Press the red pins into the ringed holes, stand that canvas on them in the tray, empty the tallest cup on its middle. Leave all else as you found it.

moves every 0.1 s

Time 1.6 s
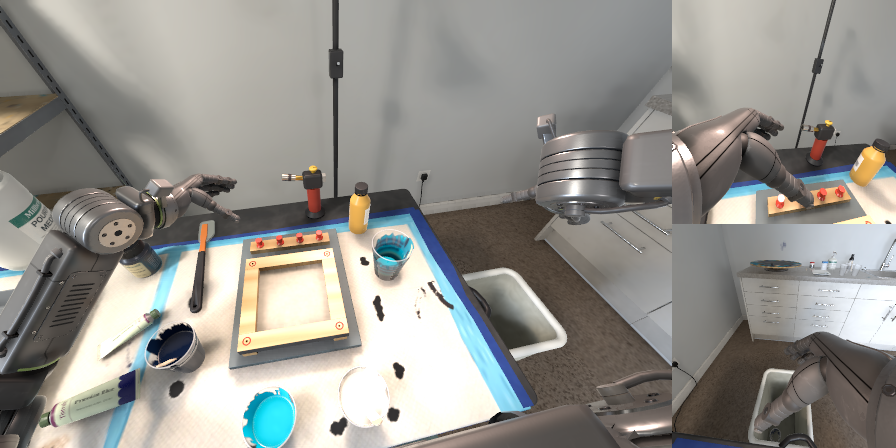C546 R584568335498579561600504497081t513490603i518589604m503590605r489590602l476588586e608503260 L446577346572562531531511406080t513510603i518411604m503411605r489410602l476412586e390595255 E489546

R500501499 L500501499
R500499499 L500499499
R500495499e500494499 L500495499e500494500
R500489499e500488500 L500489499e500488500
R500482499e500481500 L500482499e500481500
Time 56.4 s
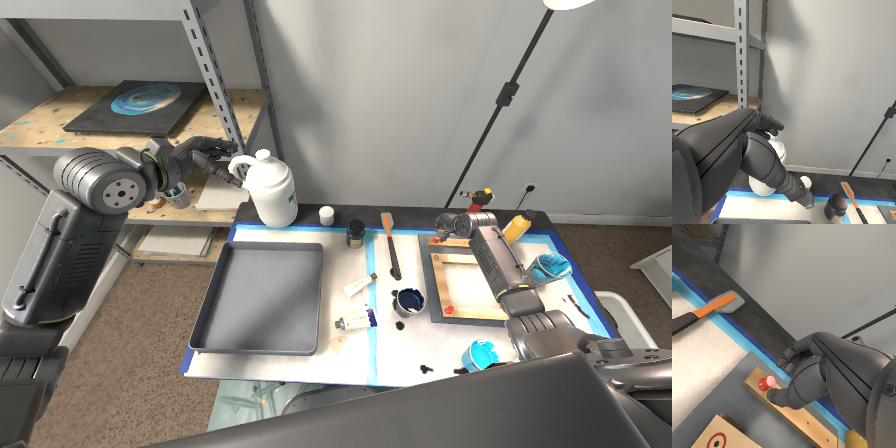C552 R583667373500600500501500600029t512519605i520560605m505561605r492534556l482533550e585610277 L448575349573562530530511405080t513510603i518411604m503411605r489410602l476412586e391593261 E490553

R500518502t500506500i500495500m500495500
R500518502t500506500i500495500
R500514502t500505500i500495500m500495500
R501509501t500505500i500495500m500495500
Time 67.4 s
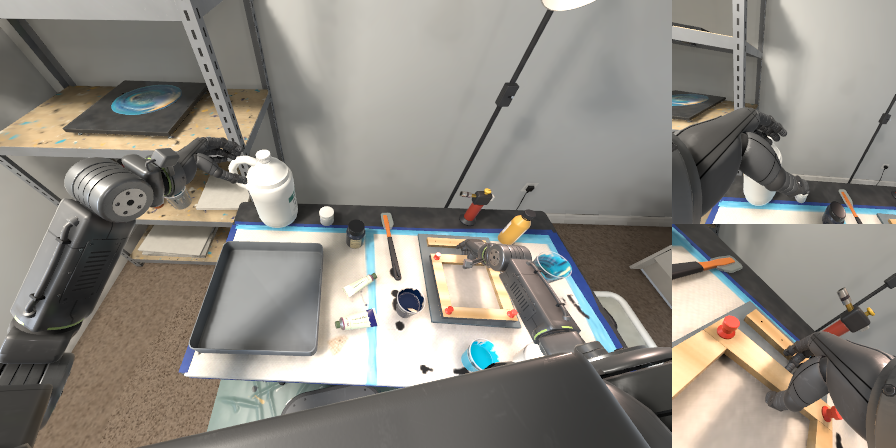C552 R599673353500600500504500600046t512515604i517587605m504561605r490560602l477559592e594609259 L451575349574558534528519406061t513498605i518425606m503424605r490423602l476420590e393596259 E490553

Rt500504500m500495500r500495500l500495500 L523501498521506498500t500499500i500499500m500501500r500506500l501507502
Rm500495500r500499500l500495500 L525501498522506499500t500489500i500505500m500503500r500506500l500508501
Rt500504500m501500500l500495500 L527501497522507501500t500498500i500502500m500503500r500502500l500502500
Rt500501500m500499500r500509500l499504501 L527501495522508503500t500497500m500505500r500503500l500504500
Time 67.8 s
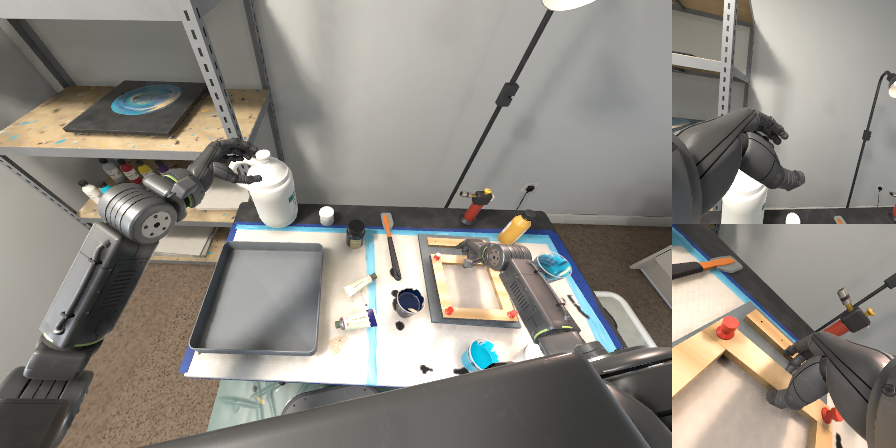C552 R599673353500600500504500600042t512518605i517587605m503558606r490558603l477553592e594609259 L458574348577548542522541412046t513489605i518431606m503430605r490432602l477430592e397602255 E490553

Rt501514497i500492502m500496498l500516500 L528502494521508506500t500497500i500501500m500501500l500502500
R501499502t502526491i500485503m500491497 L528502494520509508500t501482497i500509499m500504499r500501500
R501491502t504534486i500480503m500488496l501509499 L528502493519510511500t500499500i500502500m500502500
R501479502t503529487m501485494r500500499 L528502492517511513500
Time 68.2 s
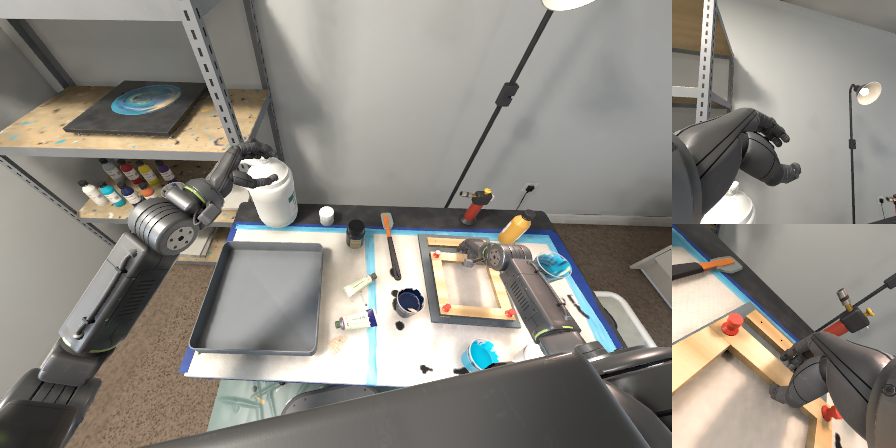C552 R599672353500600500504500600029t514526603i517573608m503562606r489567603l477568592e594609259 L467574346578544545509563423031t513479604i518436605m503434605r490433602l477432592e398603254 E490553

R499467501t502525489i500489500m501479492r500494499l500498500 L527501491515512514500
R494458501500501504500m502476491r500495499 L526501491514513515500i500499500
R487453500500500508500t497522490r500495500 L525501490512513516500
R478455499500500513500t496523489i500493499m502476491l500499500e507495491 L524502490510514517500
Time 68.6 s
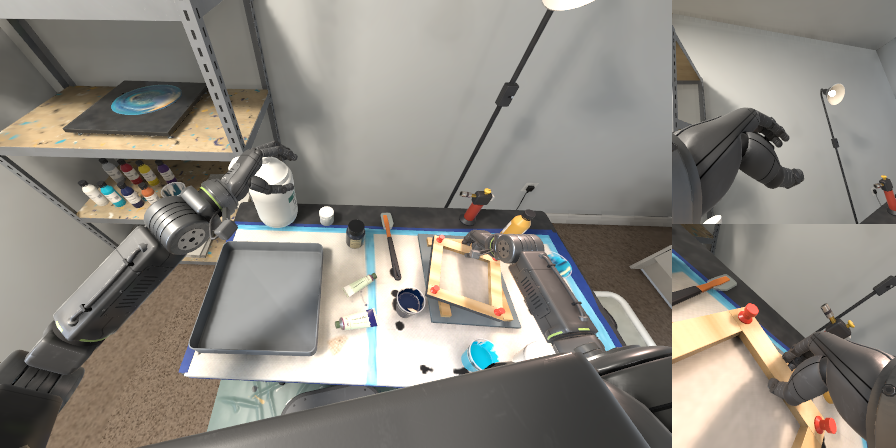C552 R597659353497600501505499600024t518529603i517567608m503562606r490561602l477566592e597607256 L476574343576550542488575435041t513488605i518434606m503434605r490433602l477432592e393596259 E490553

R470461497500500518500i500494499r500501500 L524502490509514517500
R464469496500500521500r500503500 L523502490507515518500
R461474495500500523500 L522502490506515518500
R459476495501500524500t496525489i500496500r500499500 L520502490505516518500
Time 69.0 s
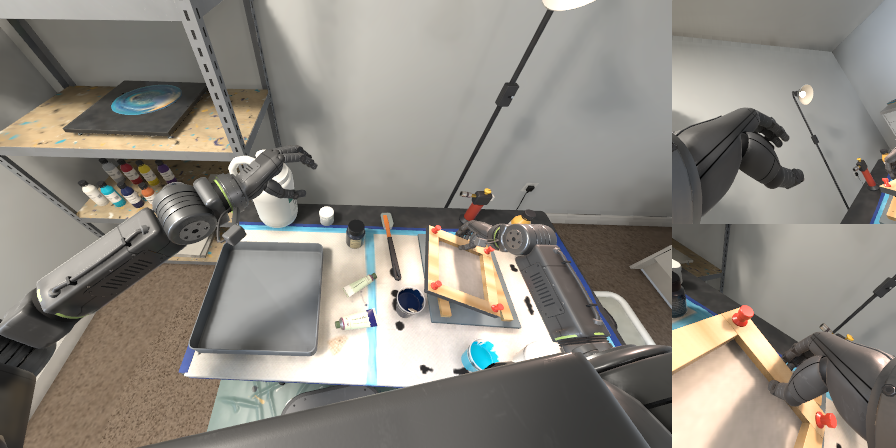C552 R586647351476597502505500600024t516527603i518566607m504562606r489563602l477566592e597607254 L484575338571560536463576446041t513488605i518434606m503434605r490433602l477432592e388583266 E490553

R459478495501500524500t497525488r500496500 L520502490504516518500
R459478496501500524500 L519501490503516518500
R459479495501500524500t499526487m500476490r500499500 L519502490502516518500
R459479495500500524500 L519502489502517518500
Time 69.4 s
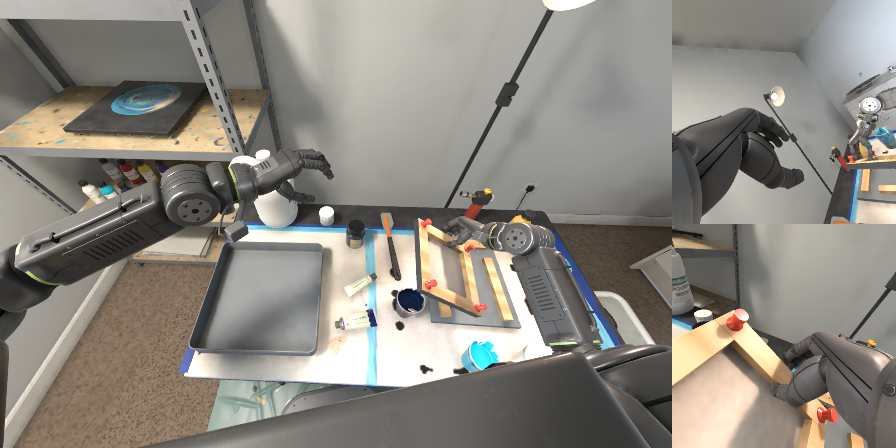C552 R571639349452587503505499600025t513526604i518565608m504562606r489562602l477566592e594610251 L490576334563573526439568458041t513488605i518434606m503434605r490433602l477432592e386569275 E490553

R459479495500500524500 L519502489501518517500
R459478495501500524500 L519501489501518517500e513482521
R459479495501500524500i500499500r501497499 L519501489500518516500e516484522
R458479495501500524500 L518502489500518516500
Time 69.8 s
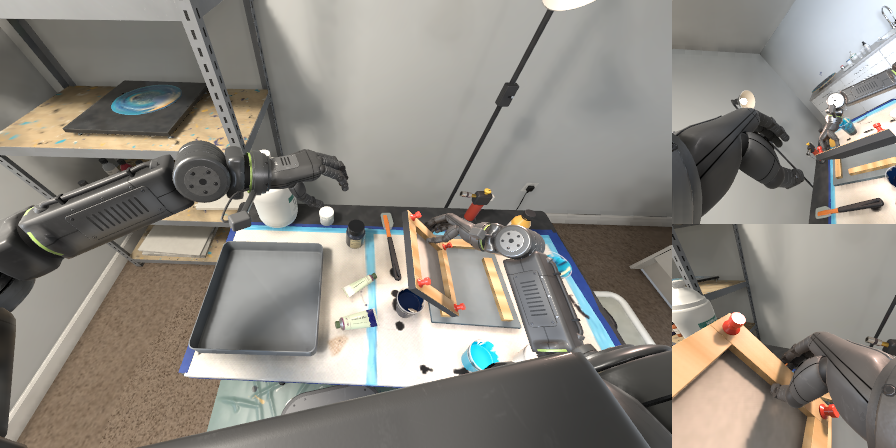C552 R556631347430571504506499600025t511526603i518564608m504562606r489563602l477566592e588614249 L495576330552584516421555473041t513488605i518434606m503434605r490433602l477432592e391562282 E490553

R458479496501500524500 L518502489499519516500
R458479496501500524500t503527488r500495499 L518503489499519516500
R459480495501500524500 L518502490499519515500
R461481495500500522500 L524505490498517514500
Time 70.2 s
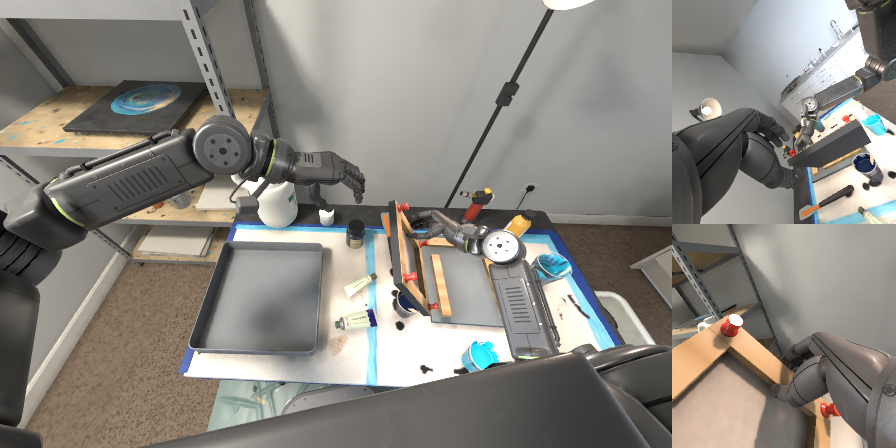C552 R542623345414550505506499600025t511526603i518564608m504562606r490563602l477566592e580618247 L501577326539592505408539492041t513488605i518434606m503434605r490433602l477432592e399558290 E490553

R465483496500500520500 L535510491498515512500
R471486497500500517500 L540514492499511509500
R478490499500500513500 L539514495e532495518
R486494500500500509500 L529511498500503502500
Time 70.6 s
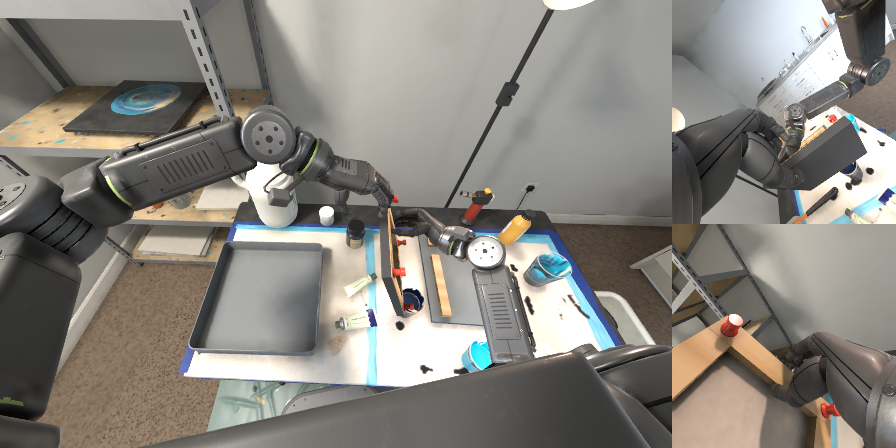C552 R531616344405532506506500600025t511526603i518564608m504562606r490563602l477566592e573621246 L512580322528596499404528505041t513488605i518434606m503434605r490433602l477432592e411556298 E490553

hold
R497500500
L502502501
Rt504527488m500475490
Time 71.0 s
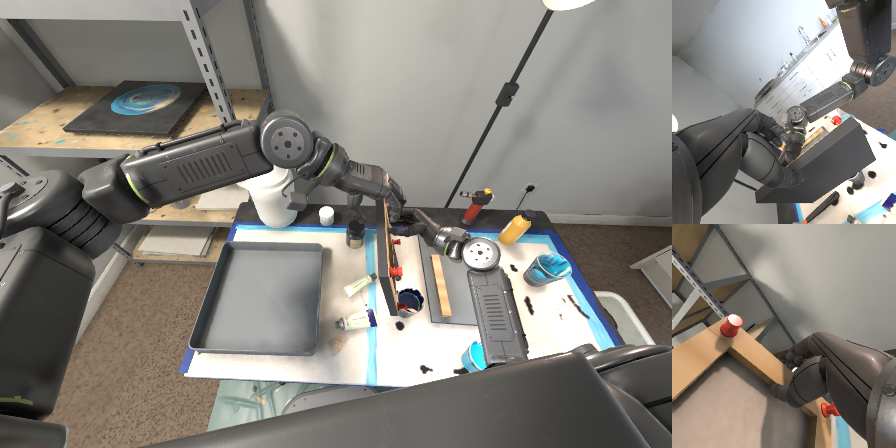C552 R528616343404528506506500600025t511526603i518564608m504562606r490563602l477566592e571621245 L516582322528596498404528506041t513488605i518434606m503434605r490433602l477432592e414556300 E490553

hold
hold
Rt504527488m502476489r500497500
Ri500498500r500499500 L501502502
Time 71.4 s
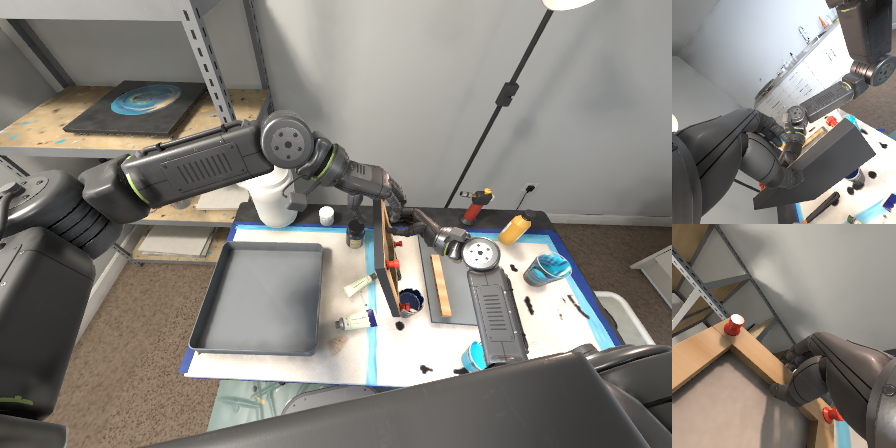C552 R528616343404528506506500600025t512526603i518564608m502561606r489562602l477566592e571621245 L516582322528596498404528506041t513488605i518434606m503434605r490433602l477432592e414556300 E490553

L502503503
hold
hold
L501502502
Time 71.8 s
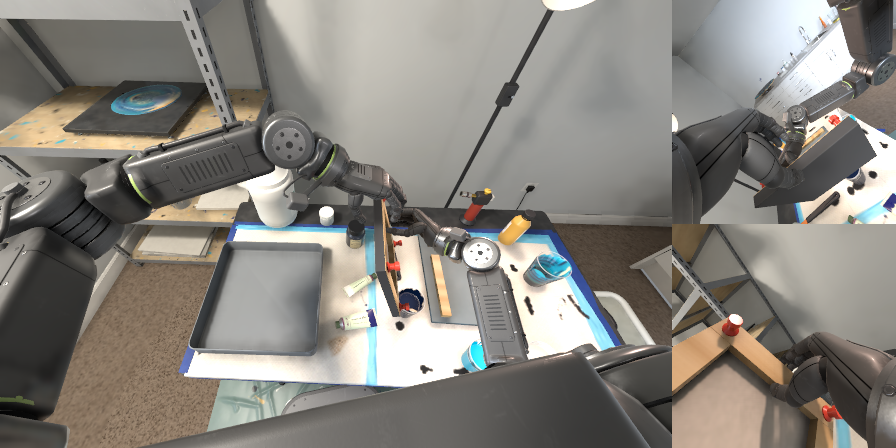C552 R528616343404528506506500600024t512526604i518564608m503561606r489562602l477566592e571621245 L516582322528596498404528506041t513488605i518434606m503434605r490433602l477432592e414557300 E490553

hold
R501501501
hold
L502507503499500500500
L504515505498500500500
L506522506497501501500
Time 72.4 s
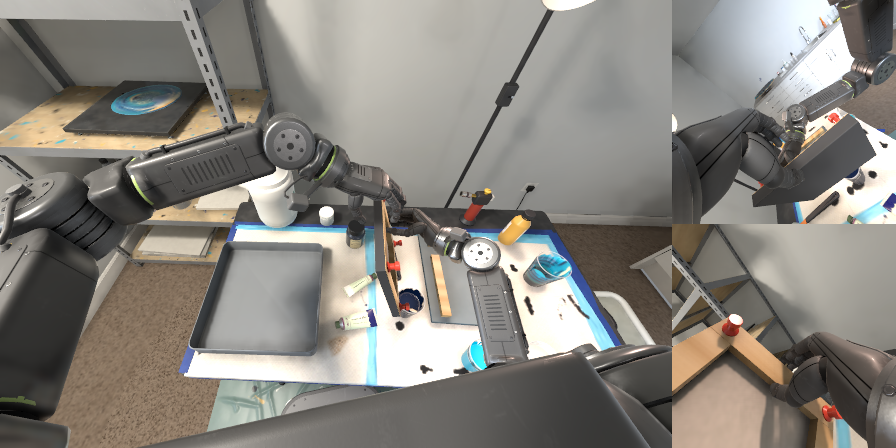C552 R528615343404528506506500600024t513526604i518564608m503561606r489562602l477566592e571621245 L516584323528596498404528506041t513488605i518434606m503434605r490433602l477432592e415558300 E490553

L507526507497501501500t500498500i500502500m500502500r500502500l500501500
L507527507497501500500t500495500i500505500m500505500r500505500l500504500
L507525507497501500500i500506500m500505500r500505500
L505519505t500495500i500506500m500505500r500505500l500504500
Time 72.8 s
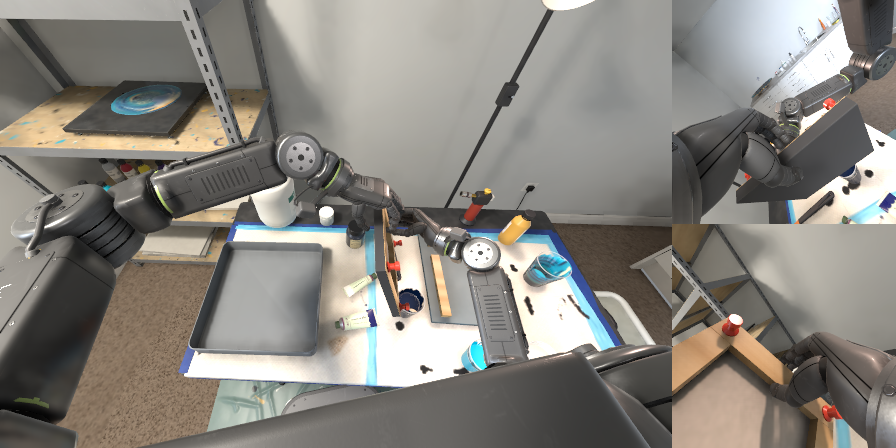C552 R528615343404528506506500600024t512526604i518564608m503561606r489562602l477566592e571621245 L518592325528596494404528506034t513484605i518438606m503438605r490437602l477435592e418563300 E490553

Lt500495500i500506500m500505500r500505500l500504500
Lt500495500i500506500m500505500r500505500l500504500
Lt500495500i500506500m500505500r500505500l500504500
Rt503526488m501475488r500498500 Lt500495500i500506500m500505500r500505500l500504500
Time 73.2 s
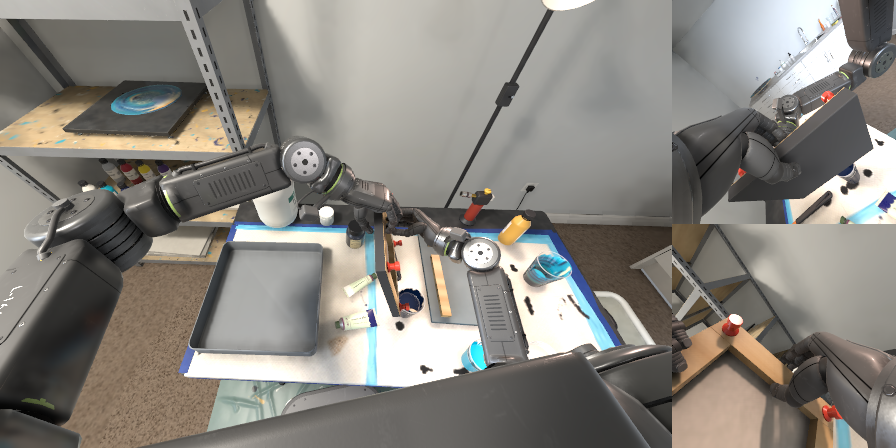C552 R528615343404528506506500600024t513526604i518564608m503561606r489562602l477566592e571621245 L519594325528596493404528506021t513479605i518445606m504444605r490443602l477439592e419565300 E490553

Lt500495500i500507500m500505500r500505500l500505500
Lt500494500i500507500m500505500r500505500l500505500
Rr501500500 Lt500499499i500501499m500505499r500505500l500505500
Lt500496499i500502499m500501500r500506500l500506500
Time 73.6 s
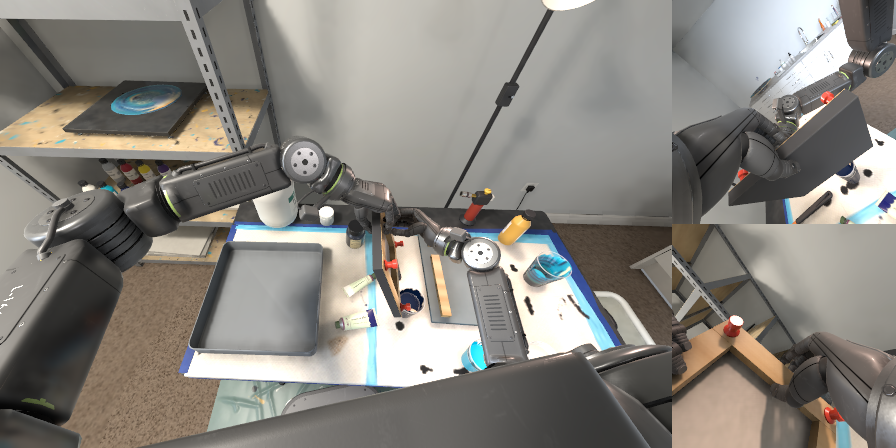C552 R528615343404528506506500600024t512526603i518564608m501561606r489562602l477566592e571621245 L519594325528596493404528506015t513477606i518449606m503449606r490449602l477445592e419564300 E490553

Lt501484495i499510497m500503499r500507500l500509500
Lt503470488i499517494m500505497r500503499l500508500
Lt505460479i499522490m500509495r501507497
Ri499499499r500499500 Lt505461480l501503499
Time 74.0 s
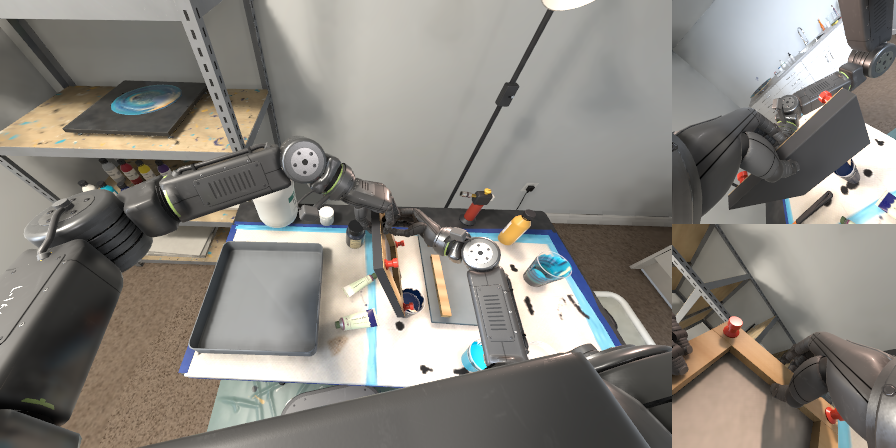C552 R528615343404528506506500600024t512526603i518564608m501561606r490562602l477566592e571621245 L519594325528596493404528506012t513476605i517451606m503451605r489451603l476453592e419565300 E490553

hold
Lm501507497
hold
Rt502516494i500499500m503484494
Rt500503499i500500501m501497499r500499500
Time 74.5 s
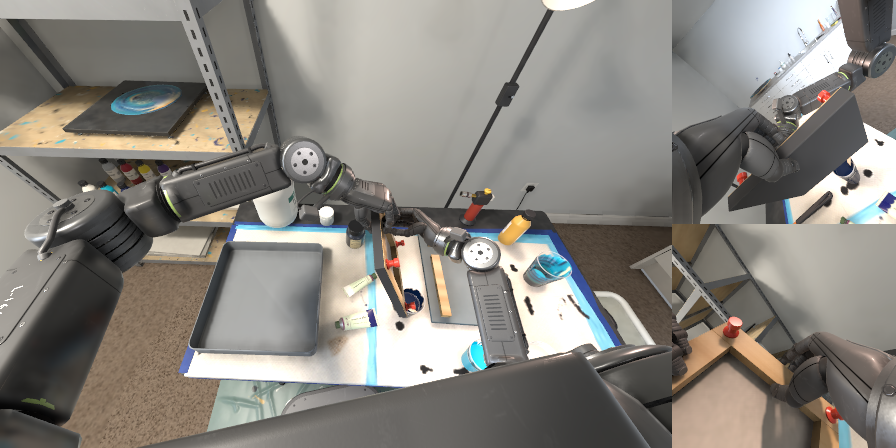C552 R528615343404528505506500600025t512525603i517565607m501561606r490562602l477566592e571621245 L519594325528596493404528506012t513475605i516451606m503451605r489452603l476454592e419565300 E490553

Rt500499500i500501500m500501500r500501500l500501500
Rt500499500i500502500m499501500r500502500l500502500
Rt500499500i500503499m499501500r500503500l500503500
Rt500498500m499502500r500503500l500503500
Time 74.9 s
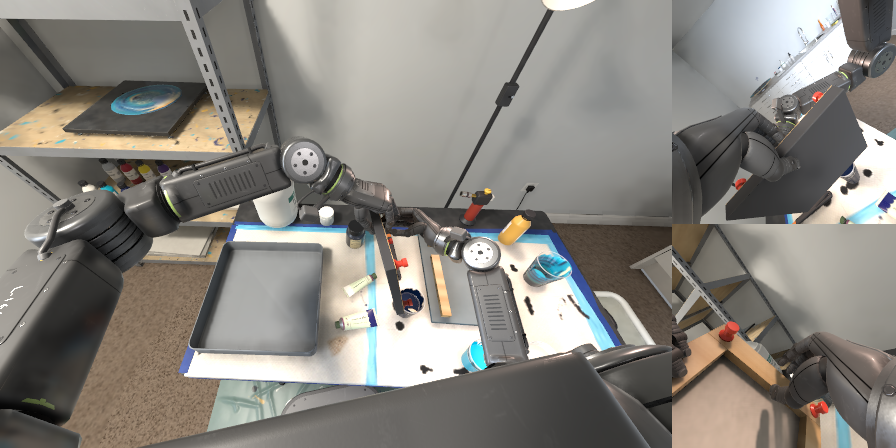C552 R528615343404528506506500600029t512524604i517567607m501563606r489564602l476568592e571621245 L519594325527596493404528506011t515474604i516449606m503450605r490453602l477455591e419565300 E490553

Rt500496500i500499499m501500499r500501500l500501500 Lt502464481i500525488m500508496l500501500
Rt500496501i501496499m502497499r500499500l500499500 Lt500465482l500501500
Rt501493501i501499499m501500499r500502500l500502500
Ri501500500m501501500r500501500l500501500
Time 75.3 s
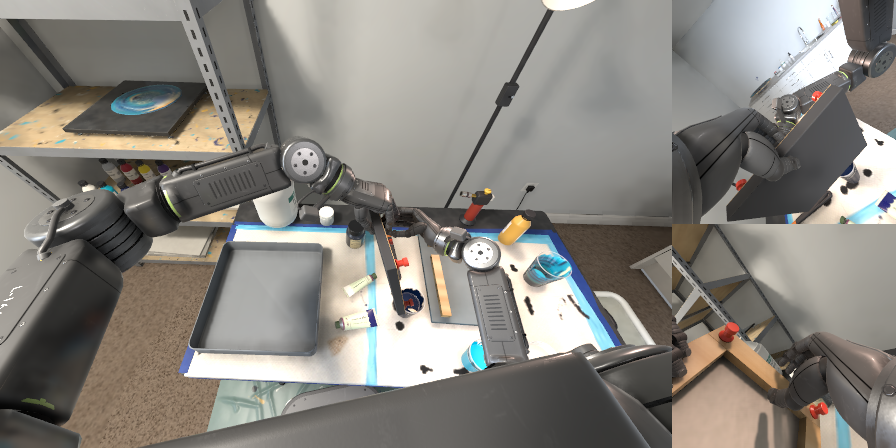C552 R528615343404528506506500600034t512518604i518565606m502563605r489566602l476570592e571621245 L519594325527596493404528506011t515474604i517449606m503451605r490453602l477455592e419565300 E490553

Ri500500499m501502500r500499500l501499500
Rt500498500i500499500r500499500l501497500
Rt500495500i500503500m501504500r500502500l500501500
Rt500495500i500504500r500504500
Rm500503500 Lt499465482m501507497l501501500
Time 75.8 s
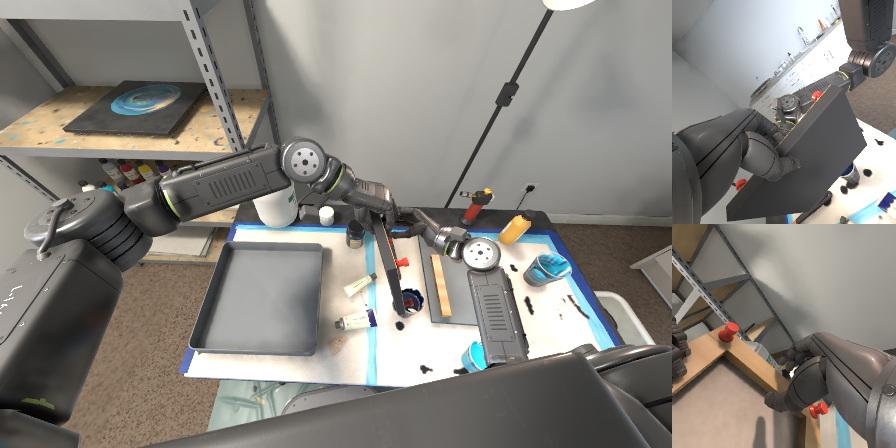C552 R528615343404528506506500600042t513512605i518567606m503567606r489567602l477570592e571621245 L519594325527596493404528506011t515474604i517449606m503451605r490453602l477455592e419564300 E490553

Rt500498500
R504501501
R513499501e502499499
R525495500501500499500t500496500i500504500m500504500r500504500l500504500 L500502500500501501500t498465482l501501499
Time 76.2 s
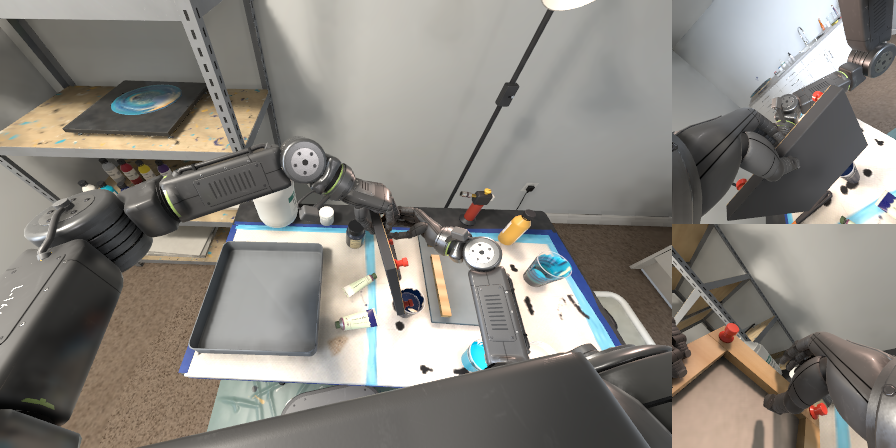C552 R530615343404528506506500600045t513511605i518568605m503568606r489569602l477570592e572621245 L519594325527596493404528506011t515474604i517449606m503450605r490453602l477455592e419564300 E490553

R538492500502500498500t500490500i500509500m500510500r500509500l501506499 L496504496501503502500
R542491500504501495500t500486500i500514500m500514500r500514500l501510497 L491508491502506504500
R534495502507502490500t500483499i500515500m500517500r500517500l500512495 L485512484504509506500
R521500504511502485500i500512498r500512500l499510495 L479515479505512508500e485495495
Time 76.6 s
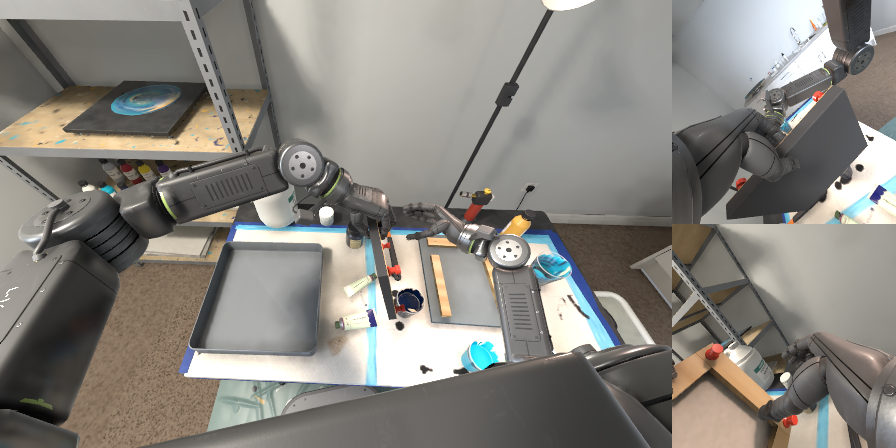C552 R541612343406532508507496600074t512496605i518583605m503583606r489583603l477581589e577619245 L516596322523597494404524512011t514474604i517449606m503450605r490453602l477455591e417564300 E490553

R511504506513503482500i500506499r500507500l499507497 L473517475505515510500e482493494
R507505507514503481500 L469518476505517511500
R506506507514503481500 L468519478505519512500t497465482
R506506507514503481500t500499500 L468518481505520513500
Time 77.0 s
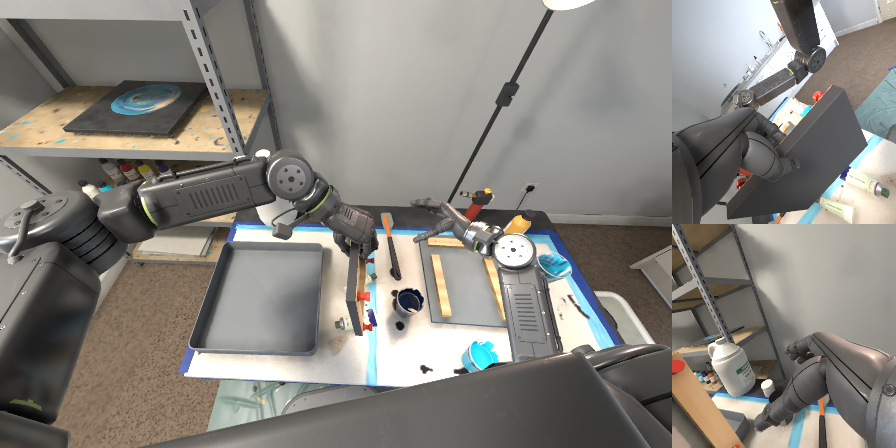C552 R545614345415550517507479598081t512490603i518589604m503589606r489590602l476588586e579618244 L506602314511599497405512530012t514474604i517449606m503450605r490453602l477455591e412563298 E490553

R505507507514503481500 L468517483505520513500
R505507507514503481500 L469517486505520514500
R504507507514502481500 L469516488505519513500e492488498
R505507507514503482500 L470516490506519513500e494480500
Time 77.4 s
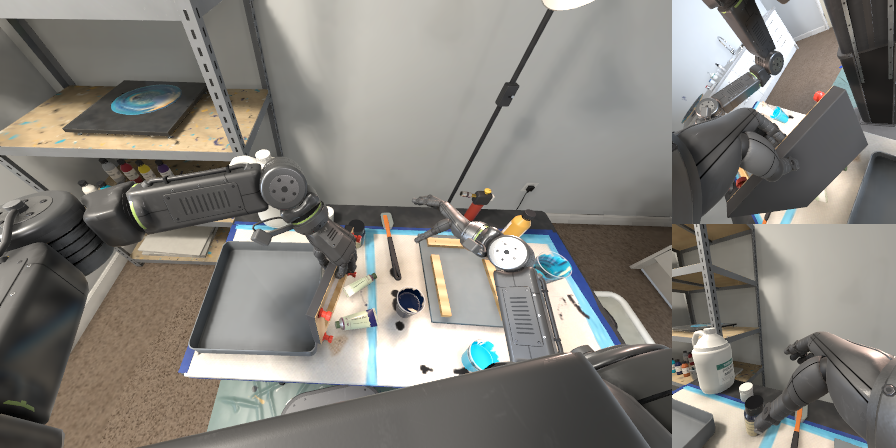C552 R547616348428563529504462592081t512489603i518589604m503589606r489590603l476588586e579618243 L495607308497600503414496551012t513474604i517449606m503450605r490453603l477455592e409561297 E490553

R505507507514503482500 L471516491507519513500e495474501
R505507507514503481500 L472516493508519513500e496474501
R504508506514503481500 L472516495508519512500e498475501
R504508506513503481500 L472515497509519512500e497477500
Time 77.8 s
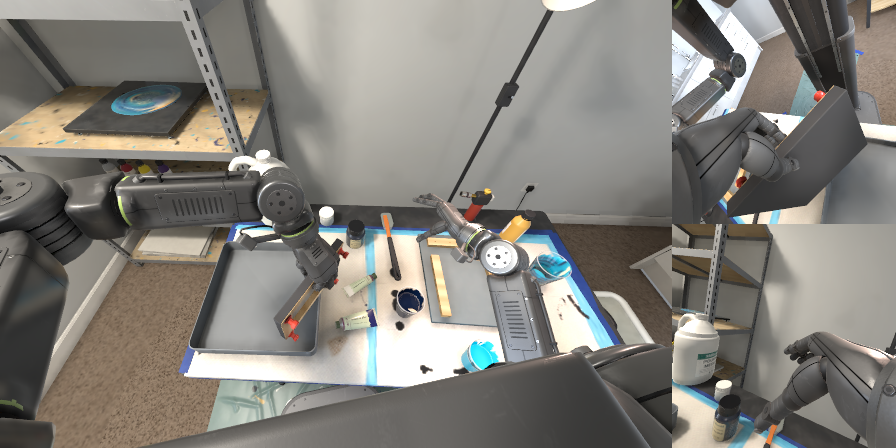C552 R549618350444571542497447585081t512489603i518589604m503589606r489590603l476588586e578618241 L484613306484598514429479567012t513474605i517449606m503450605r489452603l477455592e408553297 E490553

R504508506513503482500 L472515498510518511500e498477500
R504507506512502483500 L472515500511518511500e498477499
R503506505510502487500 L473515501511518510500
R503505504507501491500 L473516503512518510500
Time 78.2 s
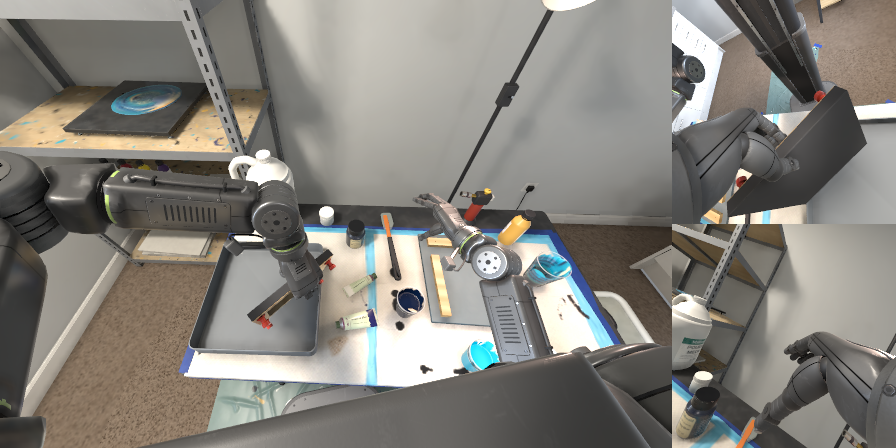C552 R550620352459574554488437577081t512489603i518589604m503589606r489590603l476588586e577618240 L475617306477593530447463576012t513474605i517449606m503450605r489452603l477455592e407546297 E490553

R502504503504501495500 L474516503512518510500
L474516505513518509500
L475515506514517508500t497465482m501507497r501507497
L475515507514517507500
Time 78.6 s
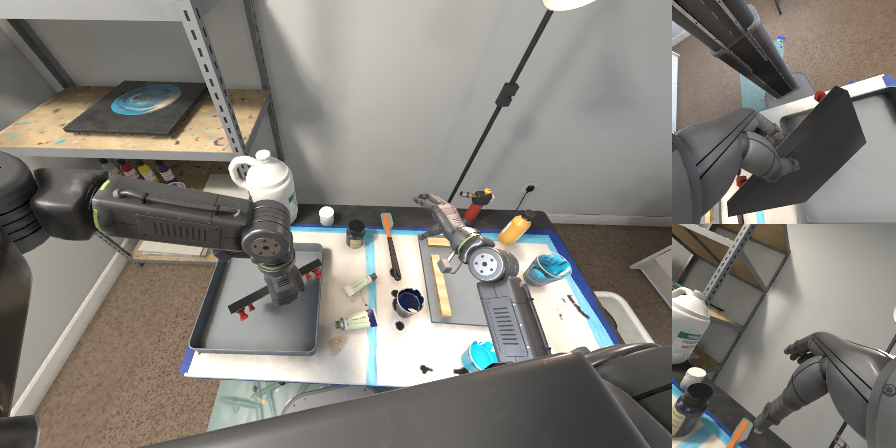C552 R550620352463573557486435575081t512489603i518589604m503589606r489590603l476588586e577618239 L466622307476585548468447578012t513474605i517449606m503450605r490452603l477455592e405545296 E490553

L475515507515517506500
L475515508515518506500
L475515509515518505500i499523489m500506498l501502499
L476515510515517505500
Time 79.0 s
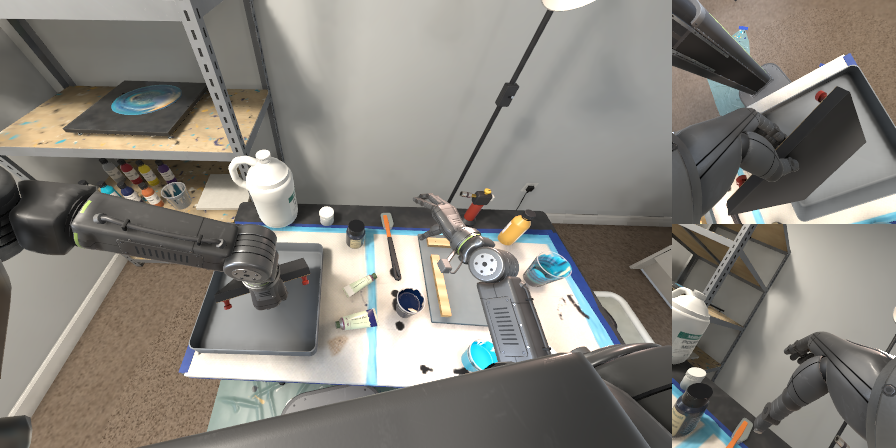C552 R550620352463573557486435575081t512489603i518589604m503589606r489590603l476588586e577618239 L457627311483573566487432572012t512475605i517450606m504450605r490452603l477454592e401545293 E490553

L476515510516517504500
R501502501 L477515510515516503500
L479513509514515502500e476512478
L482511508512513501500e475513477
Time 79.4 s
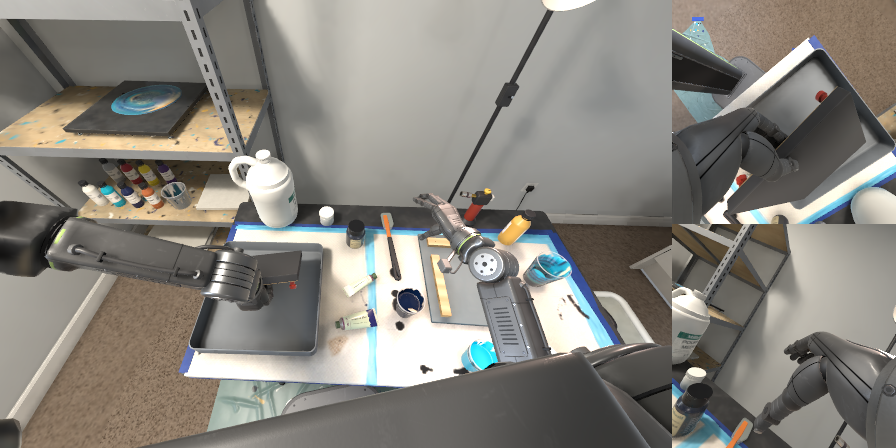C552 R551620352463573557486435575081t512489603i518589604m503589606r489590603l476588586e577618239 L449631314494560579502420561012t512475605i518450606m503450605r490452603l477454591e395547288 E490553

Re496502499 L486509506509510501500e478515478
L490507505507507501500e483513482
hold
hold
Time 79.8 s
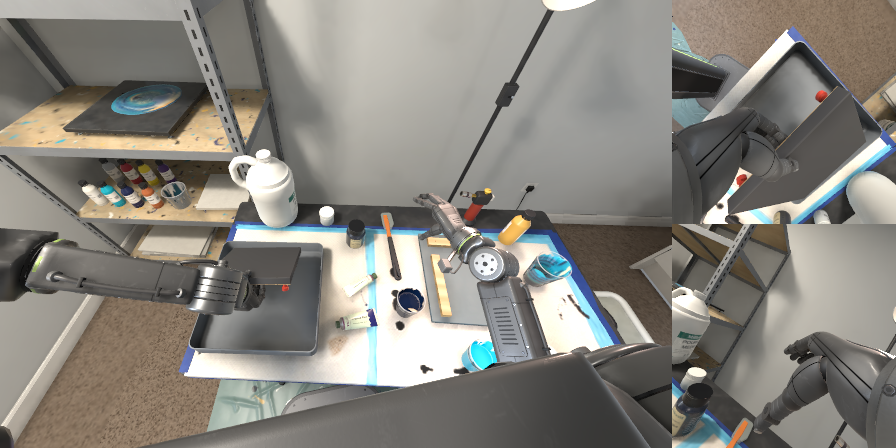C552 R551620352463573557486435575081t512489603i518589604m503589606r489590603l476588586e577619240 L446633316501553585509416553012t512475605i518450606m503450605r490452603l477454591e389552283 E490553

hold
hold
L500511503501501500500e496511494
L499521506502501500500e495521492
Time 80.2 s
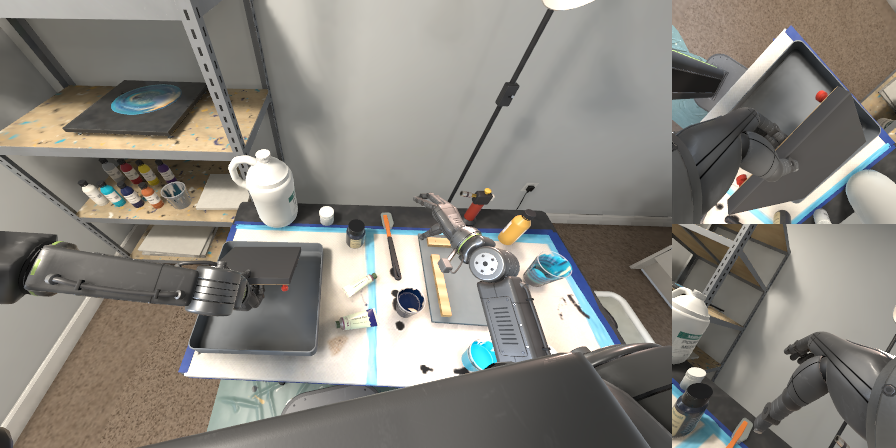C552 R551620352463573557486435575081t512489603i518589604m503589606r489590603l476588586e577619239 L445633316502553585509415552012t512475605i518450606m503450605r490452603l477454591e389553282 E490553

L499533508504501500500e499529494
L499539509504502499500e499534491
L500537507504502499500e499534489
L500532506e500529490
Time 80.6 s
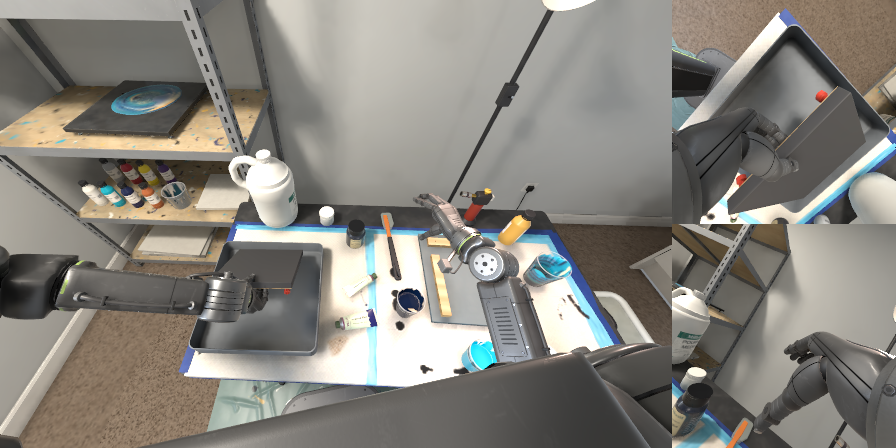C552 R551620352463574557486435575081t512489603i518589604m503589606r489590603l476588586e577619239 L445645319503549587509413549012t512475605i518450606m503450605r490452603l477454591e389563280 E490553

L500527503e501520494
L500524500500500500500
L500522494497500500500
L500522489495500500500
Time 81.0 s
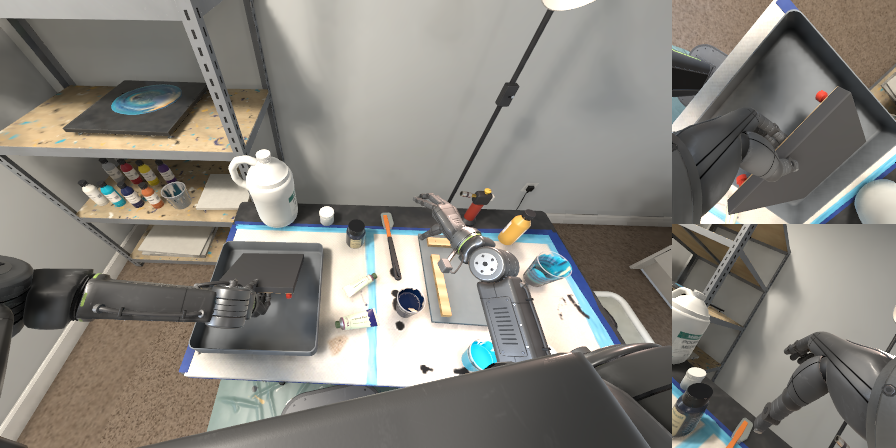C552 R551620352463573557486435575081t512489603i518589604m503589606r489590603l476588586e577619239 L445653319504549587509413549012t512475605i518450606m503450605r490452603l477454591e390569279 E490553

L500523486
L500525485497500501500
L501527485
L501527487498500500500
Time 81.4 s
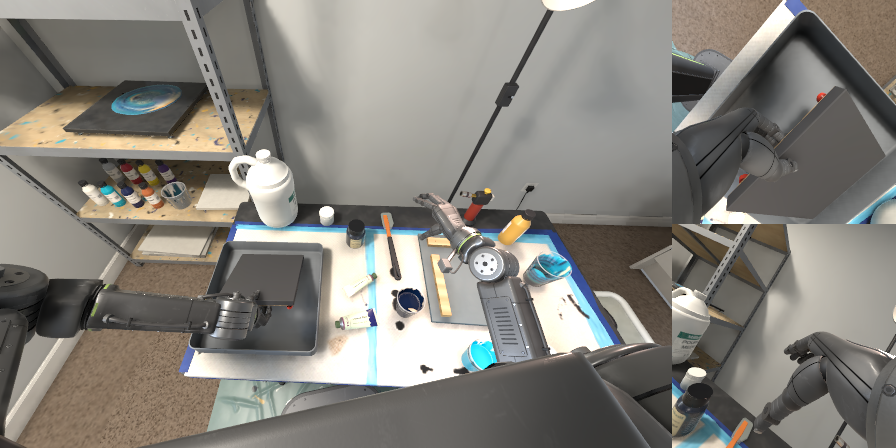C552 R551620353463573557486435575081t512489603i518589604m503589606r489590603l476588586e577619240 L445660314503552585510415551012t511475605i518450606m503450605r490452603l476452592e391574278 E490553

L501528488t501465483r501508496l503505498e501519489
L500528490e500522485
L500527491
L500525493i498522490l502507498
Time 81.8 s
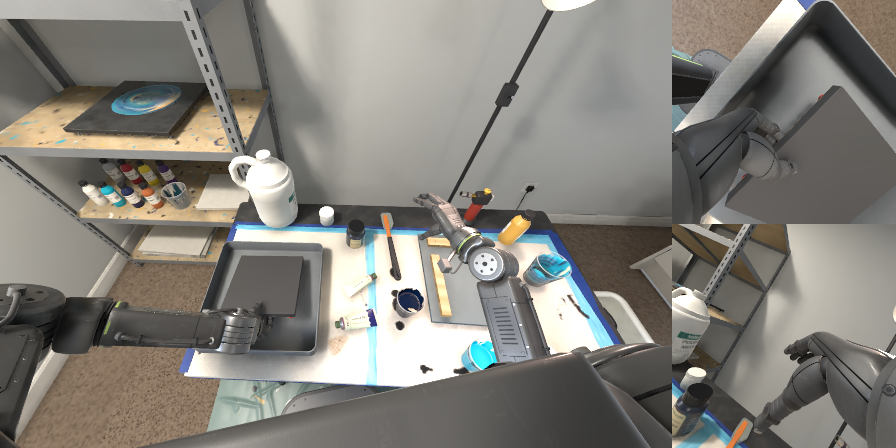C552 R551620353463573557486435575081t512489603i518589604m503589606r489590603l476588586e577619240 L445669310503552586510415551013t509476605i518450606m503450605r489451603l477449592e392581275 E490553

L500523495
L500521496t504462483i498520491m500505498r501508496
L500516498
L501510499t505460482m500503499r500506497
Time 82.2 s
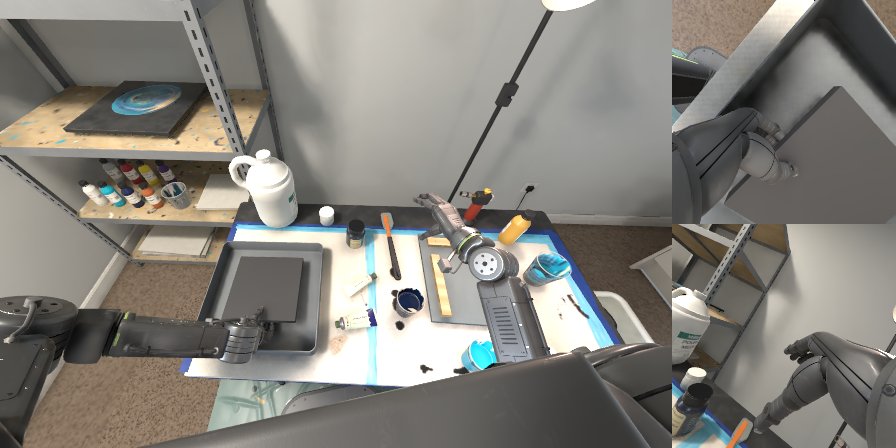C552 R551620353463573557486435575081t512489603i518589604m503589606r489590603l476588586e577619240 L444675308503550586509414550015t509479605i519451606m503451605r490452602l476449593e394585273 E490553

hold
hold
hold
L501502501495501500500t504468488i498515494m500502498r501505498l501505499
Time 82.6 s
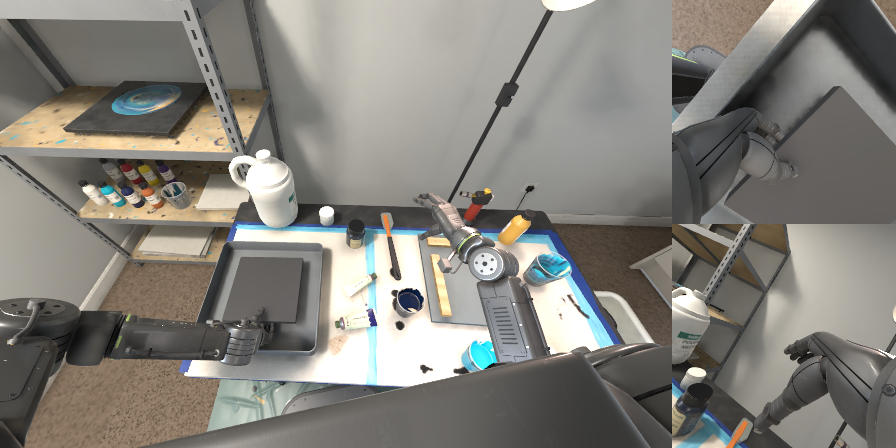C552 R551620353463573557486435575081t512489603i518589604m503589606r489590603l476588586e577619240 L444676308503550587509414549016t509480605i519451606m503451606r489452602l476449593e394586273 E490553

L501502501494501500500t501488498i499505499m500501500r500502499l501502499
L500501501493500500500t500501500i501500500m500499500r500499500l500499500
R502502501 L500501502493500500500t500501500i501499500m500499500r500499500l500499500
R507503499500502503500 L501500503494500500500t500500499i500499500m500498500r500498500l500498500
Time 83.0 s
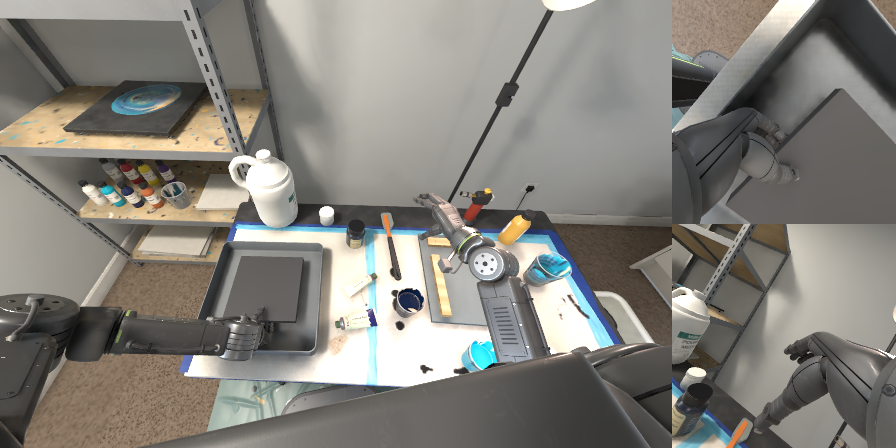C552 R551620353463573557486435575081t512489603i518589604m503589606r489590603l476588586e577619240 L444676308504554584509416554021t509483605i519449606m503450605r489450603l476446593e394585274 E490553

R515505497501504506500 L501500502494500500500t500500499i500498499m500497500r500497500l500498500
R525507493501507511500 L501499500493500501500t501502499i500494499m500494500r500494499l501494499
R534509490502510514500 L501499499491500501500t503502500i500491499m500491500r501491499l499491499
R540511488502512517500e504492474 L501499497487500501500t503500500i499491499m500493500r500493500l501493499
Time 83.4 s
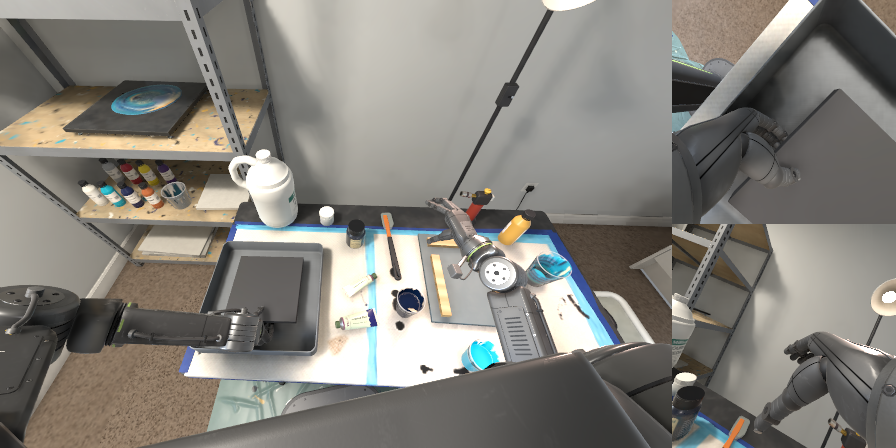C552 R559621350459568561500433574081t512489603i518589604m503589606r489590603l476588586e579617235 L445676307503561579510421560031t511485604i519441605m503442606r489442602l476439592e395583276 E490553

R544512487502514518500 L500497495483500500500t502497500i499495499r501495500l500497499
R544512486501515519500 L500492495482500500500t501496500i499500500r500499500l501501500
R544512486500515519500 L501485496484500500500t501497500i500502501l500501500
R544513486500516519500 L501475497488500500500
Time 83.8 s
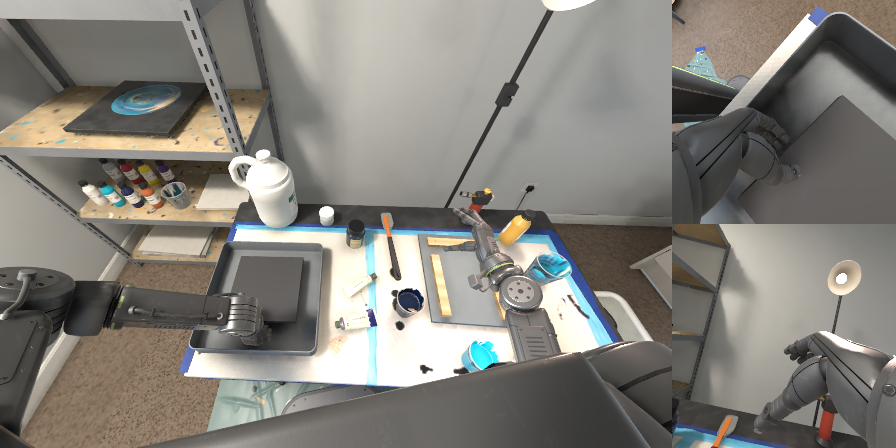C552 R573624345456558569527435571081t512489603i518589604m503589606r489590603l476588586e578615227 L444672305503574567510433574029t512481604i518439605m503440606r489440602l477438592e395578280 E490553

R543513487499516518500e485501484 L501467498492500501500t501503500i500498500m500497500r500496500l500497500
R542513487499517517500e492498485 L500460498t500509500i500492500m500491500r500491500l500493500
R541513487498517517500e501494485 L500455497t500514500i500486500m500486500r500486500l500488500
R542514487498518516500e504492485 L500448495502500500500t500517500i500483500m500483500r500484500l500486498
